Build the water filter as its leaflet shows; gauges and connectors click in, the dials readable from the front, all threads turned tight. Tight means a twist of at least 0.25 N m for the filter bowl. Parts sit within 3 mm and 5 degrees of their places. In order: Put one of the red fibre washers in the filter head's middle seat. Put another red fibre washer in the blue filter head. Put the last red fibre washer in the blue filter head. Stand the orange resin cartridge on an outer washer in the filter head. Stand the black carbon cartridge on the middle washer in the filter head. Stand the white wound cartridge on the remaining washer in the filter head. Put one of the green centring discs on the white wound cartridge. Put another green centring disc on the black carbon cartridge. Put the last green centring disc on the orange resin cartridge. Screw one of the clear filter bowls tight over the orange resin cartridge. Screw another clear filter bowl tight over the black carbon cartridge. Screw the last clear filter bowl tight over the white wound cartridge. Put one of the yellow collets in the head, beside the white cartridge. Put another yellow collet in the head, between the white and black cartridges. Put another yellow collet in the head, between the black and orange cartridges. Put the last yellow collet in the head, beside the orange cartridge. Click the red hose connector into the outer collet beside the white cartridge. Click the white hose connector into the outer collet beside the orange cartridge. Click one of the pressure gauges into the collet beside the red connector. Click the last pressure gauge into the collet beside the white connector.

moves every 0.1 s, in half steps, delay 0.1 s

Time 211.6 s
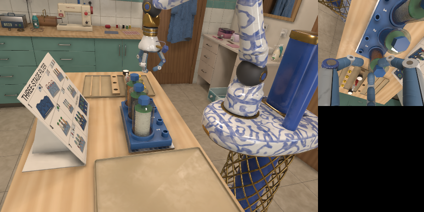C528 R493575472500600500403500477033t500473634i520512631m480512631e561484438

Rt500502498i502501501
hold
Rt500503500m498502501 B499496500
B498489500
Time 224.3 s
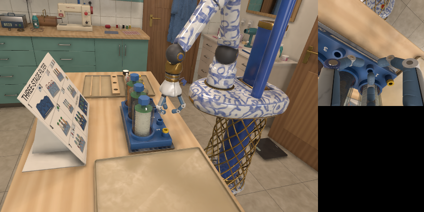C528 R515613458499600499535499406034t500475633i522512632m479512632e562487484

R455504624502484499500e467490549
R457506623502482499500e467494549
R459506622503480501500e467498548
R457504623503480501500e467500548
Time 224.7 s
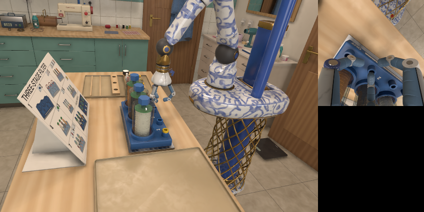C528 R506614484500600499548499412034t500475633i522512632m479512632e555486495

R457506623502482499500e464504547
R457508623502482499500
R456508621503482501500
R457510623501482502500
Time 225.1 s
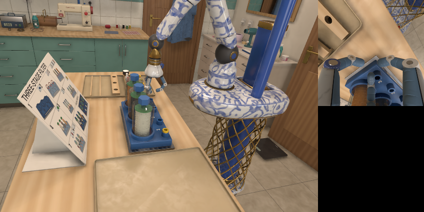C528 R497615511500600499559499420034t500475633i522512632m479512632e546488506

R459512622501484502500
R457510623503486501500
R458510620503490501500
R460512615501494502500
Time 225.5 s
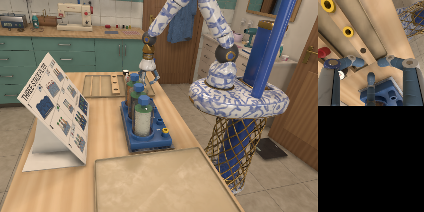C528 R488618537500600500567500426034t500475633i522512632m479512632e537492520

R466516598501496502500e472528574
R476524565e480524565
R487526534e486520542
R497516511
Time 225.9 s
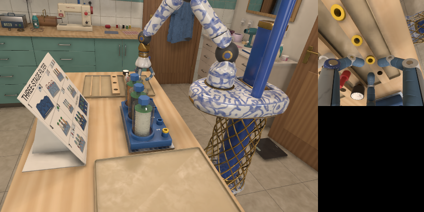C528 R483623553500600499569499427034t500475633i522512632m479512632e532498533

hold
hold
hold
R500508496
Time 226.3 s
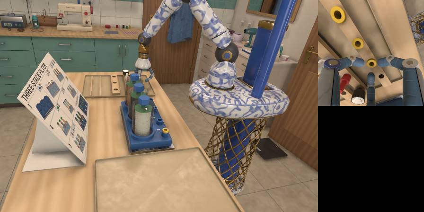C528 R483623553500600500569500427034t500475633i522512632m479512632e532498533

R501516493
R501522493
R499522498
R500514500
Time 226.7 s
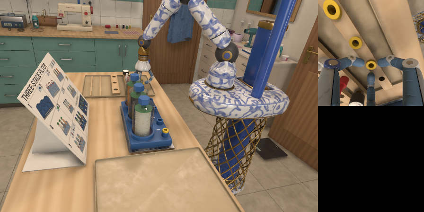C528 R483627552500600500569500427034t500475633i522512632m479512632e530500533

hold
Rm499500501
hold
Rt500503500i498499500m501499501
Rt500505500i493496500m506496501
Ri496498500m508495500
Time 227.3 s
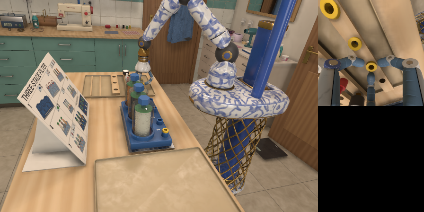C528 R483628552499600500569500427031t500477632i521512632m479512632e530500533

Rt500503500i495498500m504498500
Rt500503501i500500499m504498501
Rm500500501
Rt500499500i497498498m502499499
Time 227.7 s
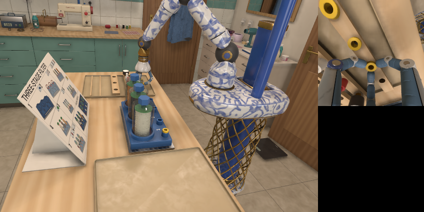C528 R483628552499600500569500427022t500481633i518510633m485509632e530500533

Rt500500498i493496497m504497497
R500500500t500502498i492496496m506496496
R500492500m505497497
R499482498t500504498m505497497
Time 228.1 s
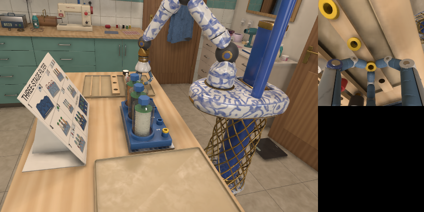C528 R483628552500600500569500427020t500481632i517510633m486508631e530500533

R500474500t500503498i495497498m504498498
R502468495t500502499i497498499m503498499
R512464471
R522462443
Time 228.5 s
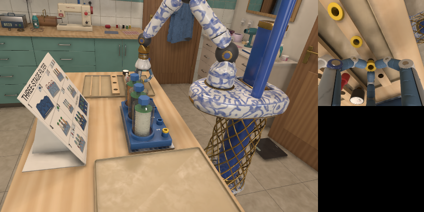C528 R483622551499600500569500427020t500481632i516509632m486508632e534496531

R532470412500508500500
R539480391498518501500
R544486383497526504500
R544486383497532504500t500503498i496497497m504497497
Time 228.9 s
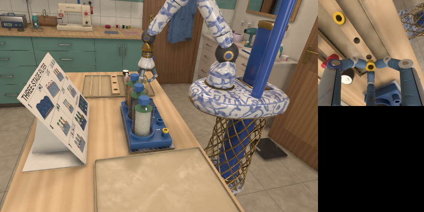C528 R490616531498600500562501422020t500480632i516509632m486508632e543488520

R543486381496538505500i495496497m505497496
R545486381494540506500t500504498e547480440
R545486381494544506500m505497497
R545488381494546506500
